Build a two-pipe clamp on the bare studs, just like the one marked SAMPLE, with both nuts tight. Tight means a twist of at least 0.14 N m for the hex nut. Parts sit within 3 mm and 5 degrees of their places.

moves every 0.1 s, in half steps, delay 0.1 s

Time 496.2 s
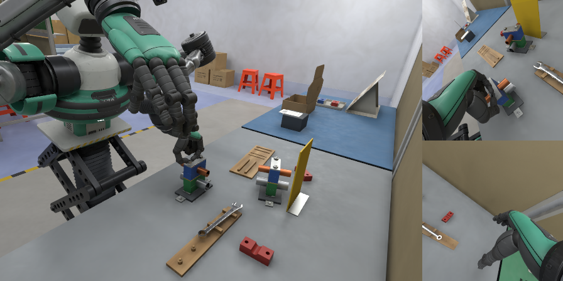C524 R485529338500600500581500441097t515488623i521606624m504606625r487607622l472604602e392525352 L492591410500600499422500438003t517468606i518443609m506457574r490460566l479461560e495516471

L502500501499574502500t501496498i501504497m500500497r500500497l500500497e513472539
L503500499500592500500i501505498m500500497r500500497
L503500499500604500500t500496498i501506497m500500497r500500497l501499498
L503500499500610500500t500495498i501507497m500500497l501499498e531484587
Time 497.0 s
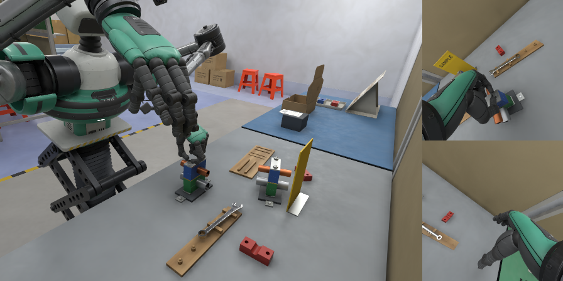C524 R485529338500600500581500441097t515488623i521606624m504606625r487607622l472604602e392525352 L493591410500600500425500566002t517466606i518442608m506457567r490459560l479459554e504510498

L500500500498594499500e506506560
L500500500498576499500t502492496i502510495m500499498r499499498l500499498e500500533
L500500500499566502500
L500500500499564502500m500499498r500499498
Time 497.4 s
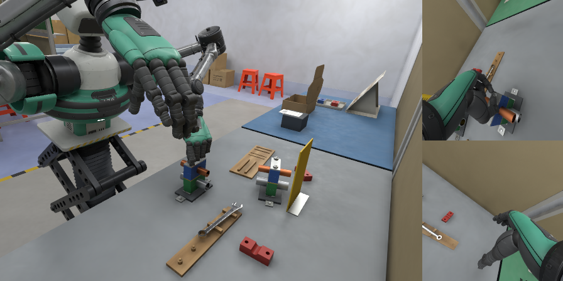C524 R485529338500600500581500441097t515488623i521606624m504606625r487607622l472604602e392525352 L493591409500600499488501599002t517466606i518442608m506456565r490458558l478458552e506512512

Re500500500 L498500499500564500500e520564514
L498502499500566500500e525592509
L500502500501570503500e521602498
L499502502502582501500e513598475
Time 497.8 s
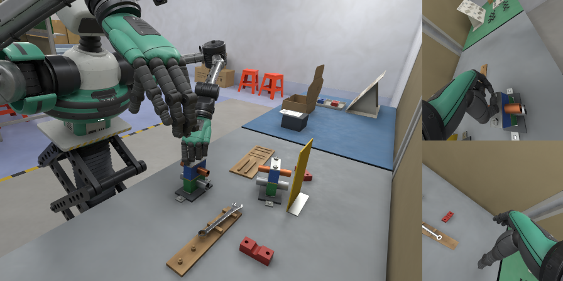C524 R485529338500600500581500441097t515488623i521606624m504606625r487607622l472604602e392525352 L493591409500600499537501593003t517466606i518442608m506455563r490457557l478458552e510529514

L499502502502598501500
L499502502502608501500
L497502501500612500500
L497502501500612500500e479512396
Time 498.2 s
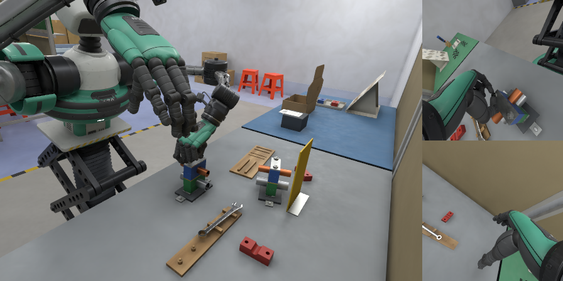C524 R485529338500600500581500441097t515488623i521606624m504606625r487607622l472604602e392525352 L492591409501600499592500540003t517466606i518442608m506455563r490457557l478458552e510541499

L498504504502612501500e470494392
L498502504502614501500e463486393
L498502504503614499500
L498502504501612498500e457490419
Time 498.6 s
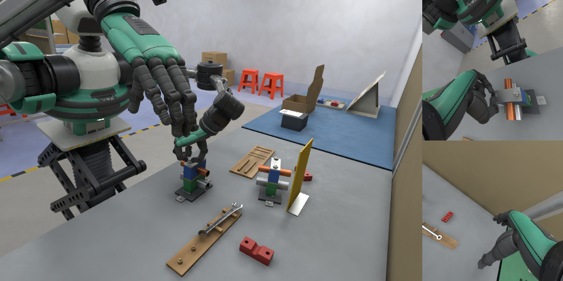C524 R485529338500600500581500441097t515488623i521606624m504606625r487607622l472604602e392525352 L492591409500600499595500468003t517466606i518442608m506455563r490457557l478458552e505540482

L498502504501612498500e458470433
L500502504501598498500e468466450
L501502503503580499500e476470471
L501502503503548499500
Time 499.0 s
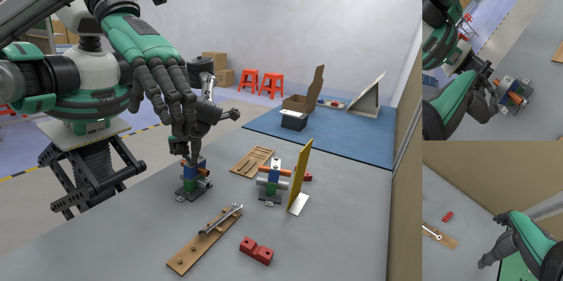C524 R485529338500600500581500441097t515488623i521606624m504606625r487607622l472604602e392525352 L491591409499600499539499408002t517466606i519443608m506455563r490457557l478458552e496533467

L502502501501518498500
hold
hold
L502502501501498498500i501508496l500500499
L502502501501494498500t501497498i501503498
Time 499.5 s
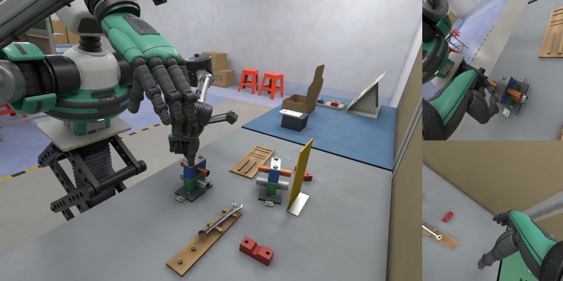C524 R485529338500600500581500441097t515488623i521606624m504606625r487607622l472604602e392525352 L491591410500600499532499405002t517466606i519443608m506455563r490457557l478458552e496533466

L500502500501484498500t500501500i500499500l500500501
L500502500500472500500l500500501
L503502499500450500500t500503500i499498500e509504513
L503500499500426500500i500497500
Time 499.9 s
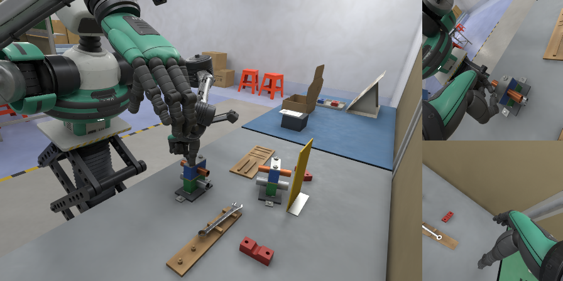C524 R485529338500600500581500441097t515488623i521606624m504606625r487607622l472604602e392525352 L491591409500600499546499411004t517467606i518442608m506455563r490457557l478458552e497534467

L501498498500406500500t500505500i500494500m500500501r500500501e530506544
L501498498500396500500t500503500i499493500m500501505r500502504l500500501
L503498499500392500500i499496500m500502507r500501503l501503503e543500581
L504498500497390501500t501500500m500501507r500503504l500501503
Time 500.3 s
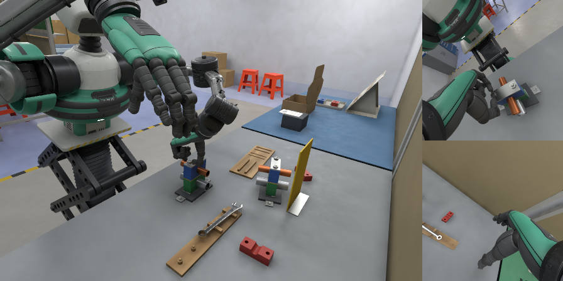C524 R485529338500600500581500441097t515488623i521606624m504606625r487607622l472604602e392525352 L492591409501600500593499464011t517472606i518435608m506456567r490459559l478458552e504535480

L504498502497390501500m500500505r500502504l501502505e537492602
L504496502499390502500m500500504
L502496501499390502500r500500502l501501504e517476598
L501500503500392500500r500500502l500500502
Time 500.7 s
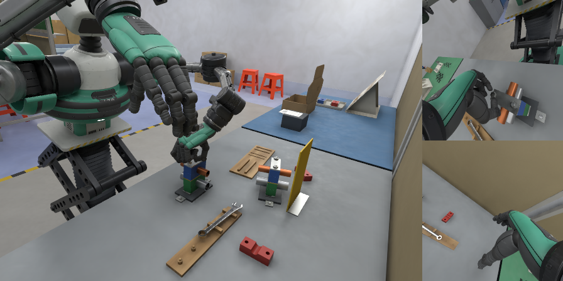C524 R485529338500600500581500441097t515488623i521606624m504606625r487607622l472604602e392525352 L493591409500600500590500544011t517472606i517434608m506457573r490461563l479461558e510532501

L501498503498398499500e499454574
L499498502498406499500r500499501e490432552
Re500502500 L499498502498418499500r500499501e480418524
L499496502497432501500
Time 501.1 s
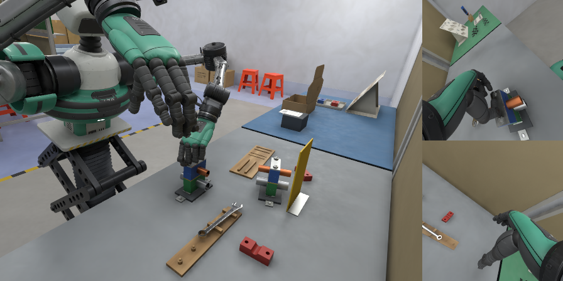C524 R485529338500600500581500441097t515488623i521606624m504606625r487607622l472604602e392525352 L493591409500600500536500593011t517472606i517434608m506457574r490460565l479461559e508518512

L499498502499442502500e470420489
L501498503500444500500e467424481
L501500503500440500500e479456484
L497500501502438501500e501502492
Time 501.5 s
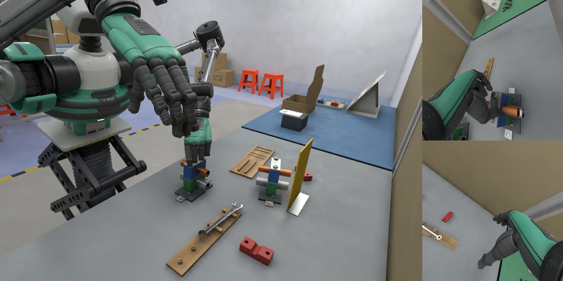C524 R485529338500600500581500441097t515488623i521606624m504606625r487607622l472604602e392525352 L493591410500600499493501600011t517472606i517434608m506457574r490460566l479461559e503505509

L500498500500436500500e516532494
L502498501498426499500e515536481
L502498501500410500500
L498500499500396500500e486492419
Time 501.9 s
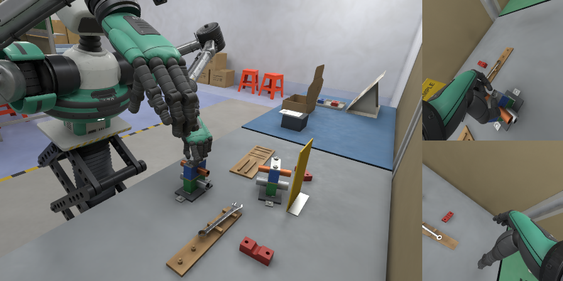C524 R485529338500600500581500441097t515488623i521606624m504606625r487607622l472604602e392525352 L493591410500600499443501582011t517472606i517434608m506457574r490460566l479461559e505510505

L494498499500392500500
L494500499502392501500e471498399
L495502502502390501500
L495502502502390501500e465514407
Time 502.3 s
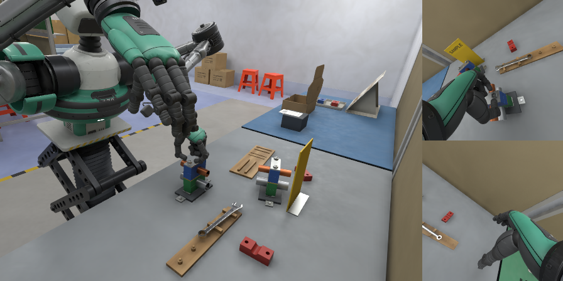C524 R485529338500600500581500441097t515488623i521606624m504606625r487607622l472604602e392525352 L493591410499600498404500526011t517472606i517434608m506457574r490460566l479461559e501509490

L493502501504390502500
L494500499504396502500e469520433
L495500498502412501500
L496500498502436501500e483514466
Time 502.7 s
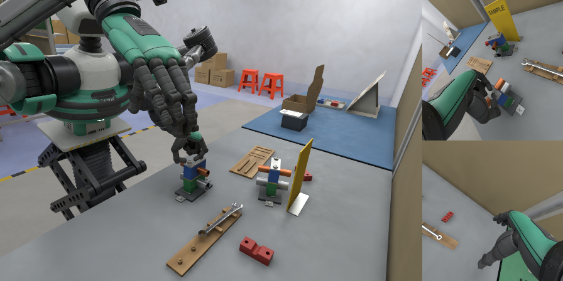C524 R485529338500600500581500441097t515488623i521606624m504606625r487607622l472604602e392525352 L492591410500600499415499448011t517472606i517434608m506457574r490460566l479461559e495513473

L497500501502468501500
hold
hold
hold
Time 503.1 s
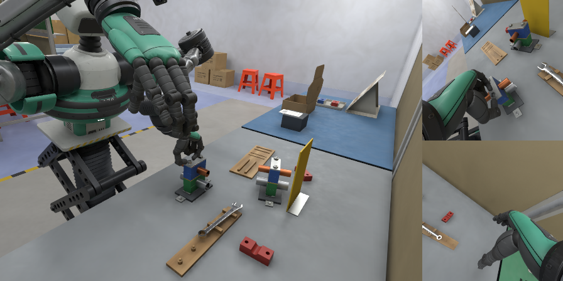C524 R485529338500600500581500441097t515488623i521606624m504606625r487607622l472604602e392525352 L491591410500600500434500425011t517472606i517434608m506457574r490460566l479461559e492515468

Lt500496500i501505500
L502498501498502499500t500495500
L502498501498504499500i501505500
L500500500500506500500i500505500
L500500500500512500500t500499500i500505500
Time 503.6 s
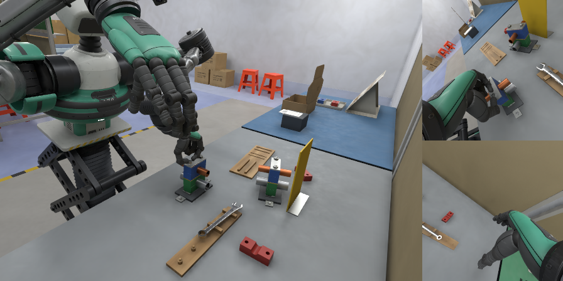C524 R485529338500600500581500441097t515488623i521606624m504606625r487607622l472604602e392525352 L492591410500600499432499427004t517467606i518440608m506457574r490460566l479461559e493514469

L500500500500522500500t500498500i500505500
L500498500500540500500t500501500i500502499
L500500500499558502500t500497498i501504497m500500498r500500499l500500499
L502500501500578500500t501495497i502506496m500500497r500500497l501500497e517474545
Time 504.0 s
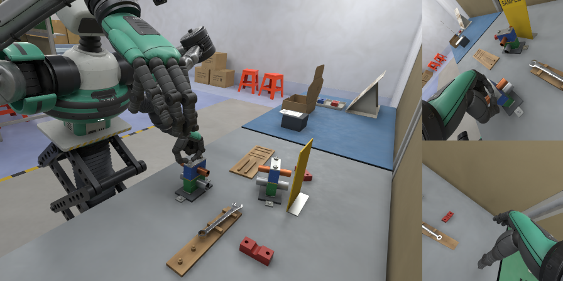C524 R485529338500600500581500441097t515488623i521606624m504606625r487607622l472604602e392525352 L492591410500600499417500444002t517467606i518442608m506457574r490460566l479461559e494513471

L502500501500594500500t501496498i501505497m500500497
L503500499500604500500t501494498i501507497m500500497r500500497l501499497e525476571
L503500499500610500500t501494497i501508496m500500497r500500497
L503500499500612500500t501493497m500500497l500500498e531494595
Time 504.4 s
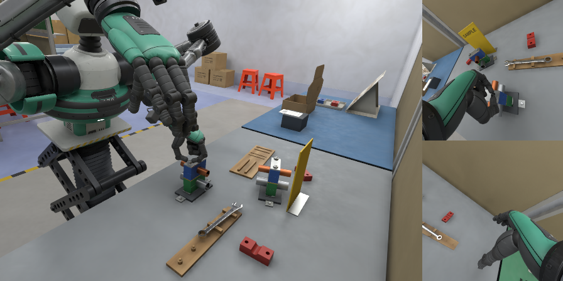C524 R485529338500600500581500441097t515488623i521606624m504606625r487607622l472604602e392525352 L492591410499600499401500514002t517466606i519443608m507457570r491460562l479460556e498508483

L502500501500610500500t502492496i502509496m500500497r500500497l500500498
L500500500500608500500e524514592
L500500500499606502500t502491495i501510495m500500497r499499498l500499498
L500500500499590502500e505502553
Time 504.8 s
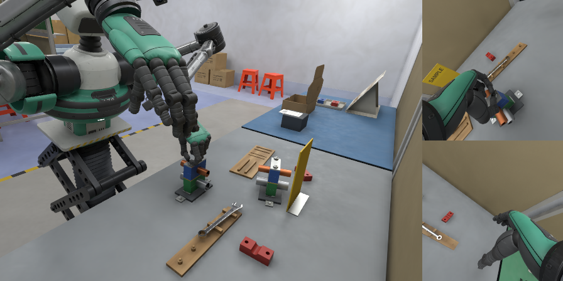C524 R485529338500600500581500441097t515488623i521606624m504606625r487607622l472604602e392525352 L493591410499600500452500588001t517466606i519443608m507456566r490460559l479460553e505510507

L500502500500574500500
L500500500500564500500m500499498r500499498l500499498
L500500500499562502500e519548522
Re500502500 L500500500499564502500e528584521
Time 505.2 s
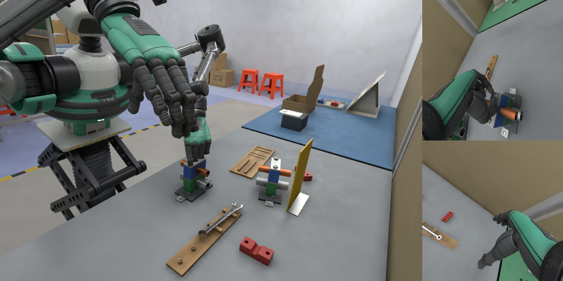C524 R485529338500600500581500441097t515488623i521606624m504606625r487607622l472604602e392525352 L493591409501600500497500600002t517466607i518443608m507456564r490459557l478459552e505511511

L500502500499568502500m500499499r500499499e527604512
L500502500500572500500e520604496
L500502500500586500500e511600470
L500502500502600501500
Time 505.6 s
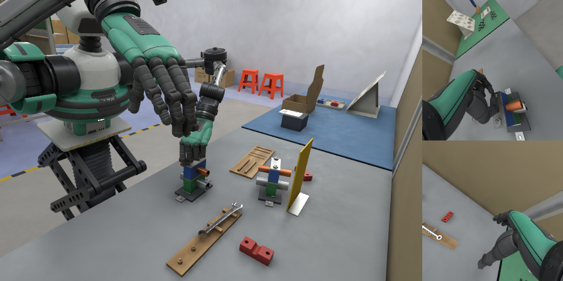C524 R485529338500600500581500441097t515488623i521606624m504606625r487607622l472604602e392525352 L493591409501600500555500583003t518466607i518443608m507455562r490458556l478458551e511535511

L500502500502608501500
L499502502500612500500
L499502502500614500500e477510395
L499502502502614501500e468490391
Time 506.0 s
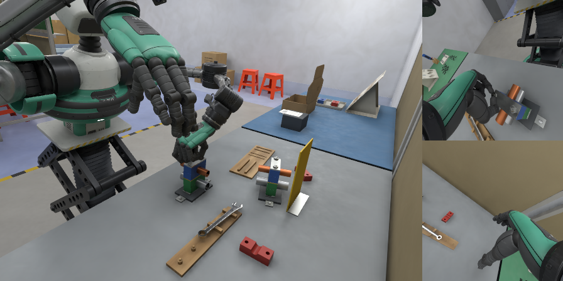C524 R485529338500600500581500441097t515488623i521606624m504606625r487607622l472604602e392525352 L492591409501600499599499516002t518466606i518443608m507455562r490458556l478458551e509542492

L499502502503612499500
L499502502503612499500e457488406
L499502502501614498500e457476419
L499502502501610498500e460468438
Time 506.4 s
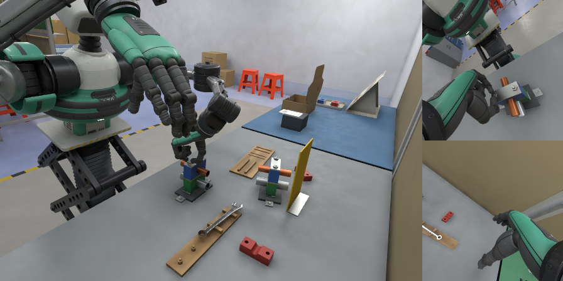C524 R485529338500600500581500441097t515488623i521606624m504606625r487607622l472604602e392525352 L491591409500600498577499436003t518466606i518443608m507455562r490458556l478458551e500538472

L501502503501594498500e470470456
L501502503503574499500e477472472
L502502501503542497500
L502502501501516498500
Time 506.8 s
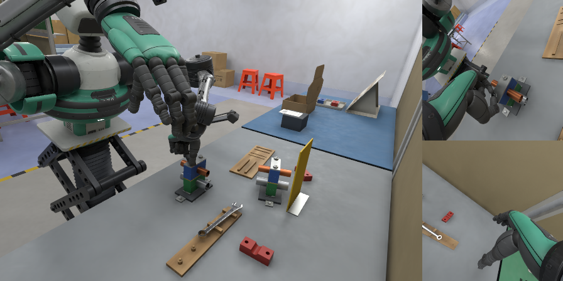C524 R485529338500600500581500441097t515488623i521606624m504606625r487607622l472604602e392525352 L491591410500600499533499406003t518466606i518443608m507455562r490458556l478458551e496533466

hold
L500502500501500498500
Lt501493496i502508496r500499500
L501502498501496498500t500498499i500503499r500499500
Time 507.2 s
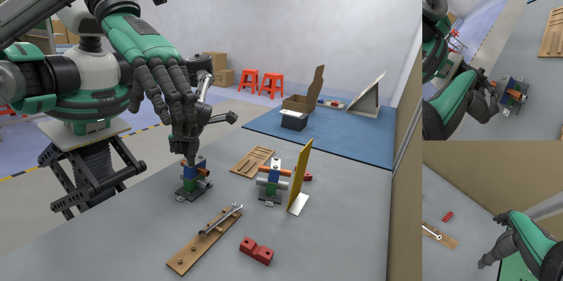C524 R485529338500600500581500441097t515488623i521606624m504606625r487607622l472604602e392525352 L491591410500600499531499405003t518466606i518443608m507455562r490457556l478458551e496533466

L501502498501494498500t500501500i500499500r500501500
L501502498501486498500t500502500r500501500
L501502498501472498500t500503500i499498500
L501500498500448500500t500503500i499497500e509504513
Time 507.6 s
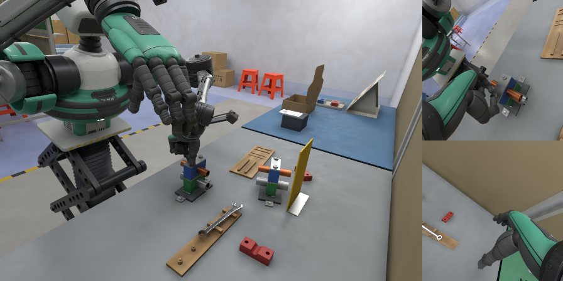C524 R485529338500600500581500441097t515488623i521606624m504606625r487607622l472604602e392525352 L491592409501600499542499409005t517468606i518441608m507455562r490458556l478458551e496534466

L501498498500426500500t500505500i499492500m500501502r500500501l500501501
L503498499500408500500t500503500m500501505r500502503e530508546
L503500499500396500500t500501500i500496500m500501506r500501506l500502505
L503498499500392500500m500500506l501501504e543500581
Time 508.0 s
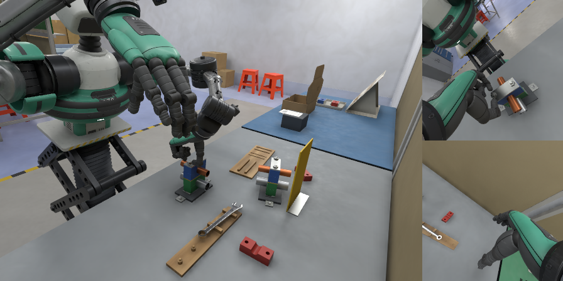C524 R485529338500600500581500441097t515488623i521606624m504606625r487607622l472604602e392525352 L492591409501600500589499454012t517472606i517434608m507456567r490460559l478460553e502536475

L502498501499390502500m500500506r500500503l501502504
L504498502497390501500m500501505r500500502l501500504e537490602
L504498502497390501500r500500502
L503498503500390500500r500500502l500500503e518476600
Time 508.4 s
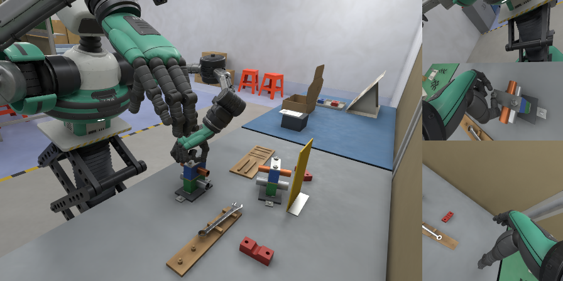C524 R485529338500600500581500441097t515488623i521606624m504606625r487607622l472604602e392525352 L493591409500600500594500535011t517472606i518434608m507457574r490459563l479461558e509534496

L503498503500392500500r500500502
L501498503497402501500e500458572
L499498502497412501500r500500501e491438549
L499498502498420499500
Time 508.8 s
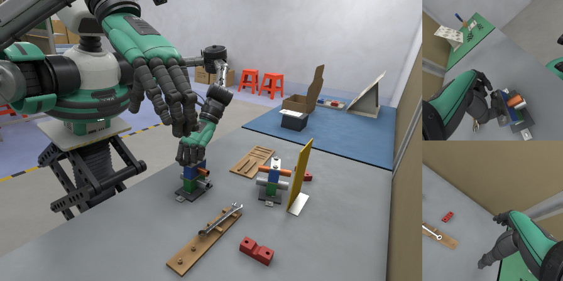C524 R485529338500600500581500441097t515488623i521606624m504606625r487607622l472604602e392525352 L493591409500600500545500589011t517472606i518434608m507457574r490459565l479461560e510524511

L499498502500432500500e479424508
L499496502500440500500
L501498503500442500500
L499502502500440500500e481458485
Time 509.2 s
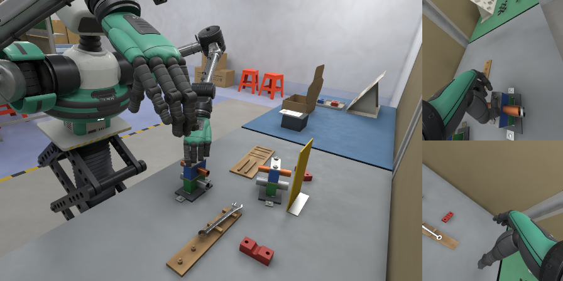C524 R485529338500600500581500441097t515488623i521606624m504606625r487607622l472604602e392525352 L493591410500600499505501600011t517472606i518434608m507457574r490459566l479461560e506511511

L499500502500436500500e501502494
L502498501500434500500e515534496
L503496499500426500500e514532480
L499500502500408500500
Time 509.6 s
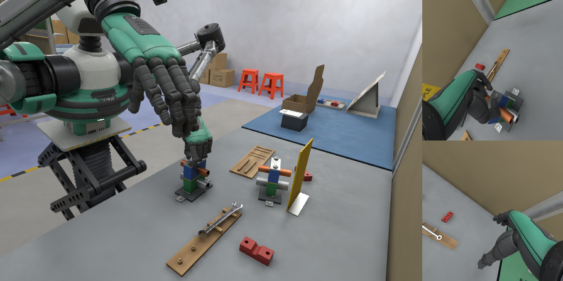C524 R485529338500600500581500441097t515488623i521606624m504606625r487607622l472604602e392525352 L493591410499600499458500591011t517472606i518434608m507457574r490459566l479461560e505509510

L496498500500396500500e487490422
L494498499500392500500
L494500499502390501500e471494399
L496502500502390501500
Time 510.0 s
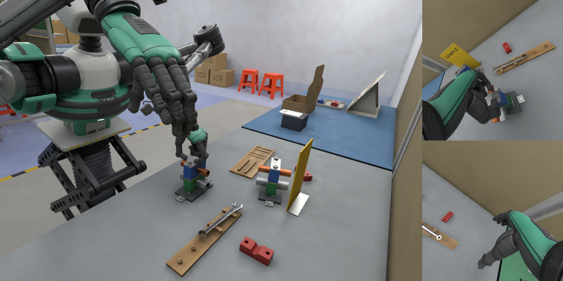C524 R485529338500600500581500441097t515488623i521606624m504606625r487607622l472604602e392525352 L492591410499600498403500526011t517472606i518434608m507457574r490459566l479461560e502510490

L496502500503390499500
L495502502504390502500e468522420
L495502502504396502500e468514431
L494500499502412501500
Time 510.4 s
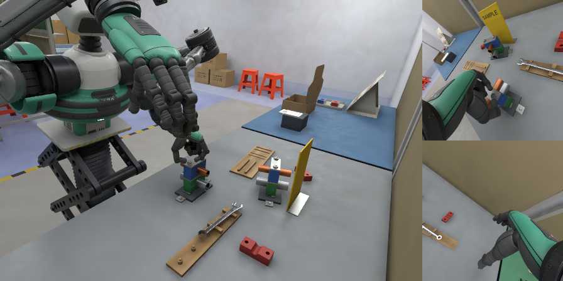C524 R485529338500600500581500441097t515488623i521606624m504606625r487607622l472604602e392525352 L492591410500600498415499448011t517472606i518434608m507457574r490459566l479461560e495514473

L496500500502436501500
L500500500500468500500
L500500500500492500500
hold
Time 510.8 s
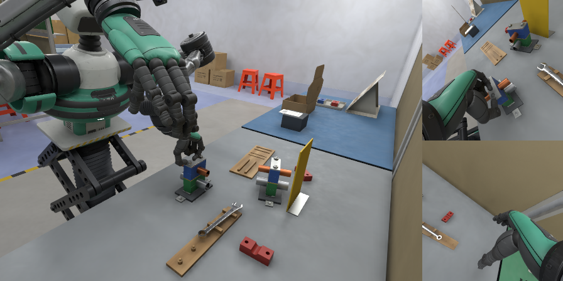C524 R485529338500600500581500441097t515488623i521606624m504606625r487607622l472604602e392525352 L492592410500600499434499425011t517472606i518434608m507457574r490459566l479461560e494517469

hold
Lt500496500i500505500
L500500500500502500500t500495500
L499500502500504500500i500506500
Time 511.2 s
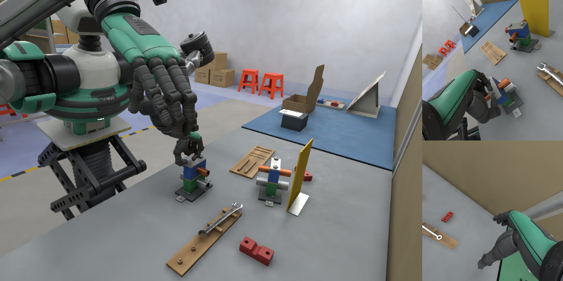C524 R485529338500600500581500441097t515488623i521606624m504606625r487607622l472604602e392525352 L492592410500600499433499426006t517469606i518438608m507457574r490459566l479461560e494517469

L499498502500506500500i501506500
L500498500500512500500t500499500i501506500e498488504
L500500500500522500500t500498500i501506499
L500500500500540500500t500497500i500500499
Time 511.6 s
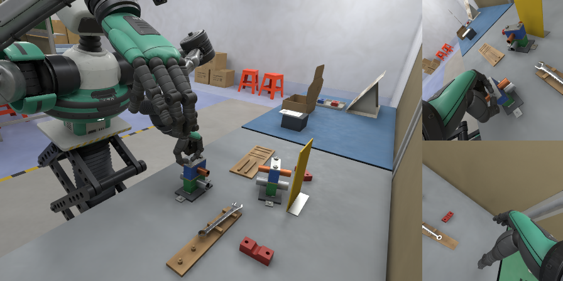C524 R485529338500600500581500441097t515488623i521606624m504606625r487607622l472604602e392525352 L492592410500600499426499433002t518466606i518442609m507457574r490459566l479461560e494515470

L500500500500560500500t500499499i500504498
L500500500500580500500t501498498i501505497m500500498r500500498l500499498e515476540
L502500501500594500500i501506497m500500497r500500497
L502500501500604500500t500497498i501507497l501500497e528478574
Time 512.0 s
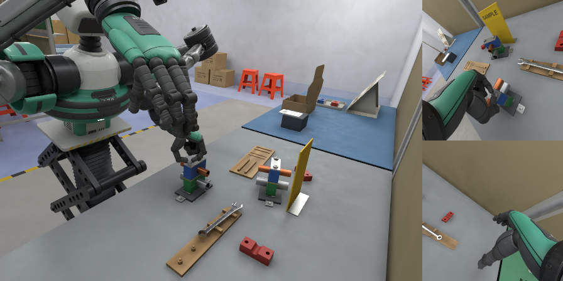C524 R485529338500600500581500441097t515488623i521606624m504606625r487607622l472604602e392525352 L492591410500600499401500483002t518466606i518442608m507457572r490459564l478461558e497510479

L503500499500610500500t500496498m500500497r500500497l501500497
L501500498500612500500t500495498i501508497m500500497e531496595
L501500498500612500500i502508496m500500497r499499498l500499498
L500500500500610500500t501494497m500500497r499499498l500499498e522512593
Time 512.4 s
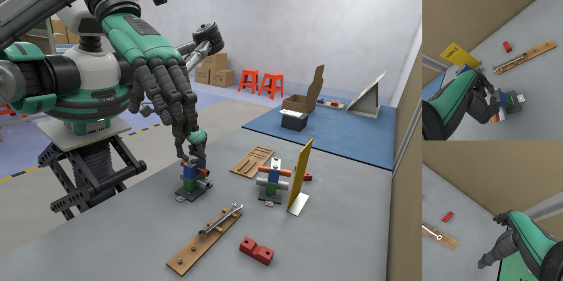C524 R485529338500600500581500441097t515488623i521606624m504606625r487607622l472604602e392525352 L493591410500600500422500562001t517466606i518443609m507457568r490459561l479460555e504509499

L498500499499604502500t501493496i502509495m500499498r500499498
L498500499499590502500e504502550
L497500501500574500500t502492496i501510494m500499498r500499498l500499498
L497500501498564499500
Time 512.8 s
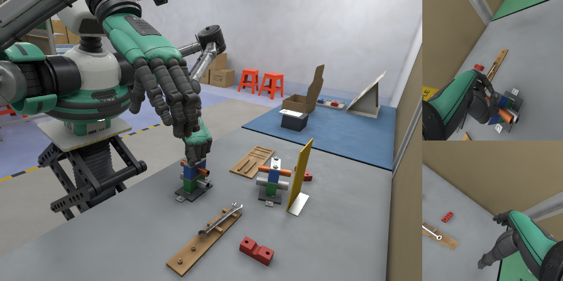C524 R485529338500600500581500441097t515488623i521606624m504606625r487607622l472604602e392525352 L493591410500600500473500596002t517466606i519443609m507456566r490458559l479460554e505511509

L498500499499564502500e517544521
L498500499499566502500t502491495i502511494m500499498r500499498l500499499e525584518
L497500501500566500500e525598509
L499502502500570500500
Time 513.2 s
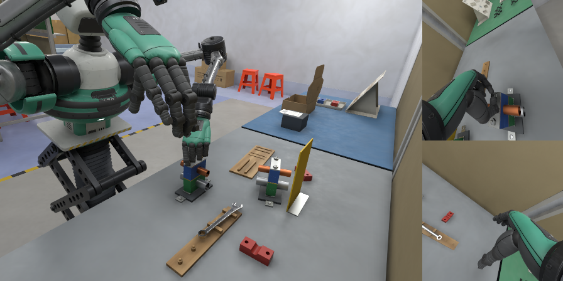C524 R485529338500600500581500441097t515488623i521606624m504606625r487607622l472604602e392525352 L493591409500600499527501596002t517466607i518443609m507455563r490457556l478458552e510525514

L499502502502582501500
L497502501502594501500
L497502501500602500500e497534428
L497502501500608500500
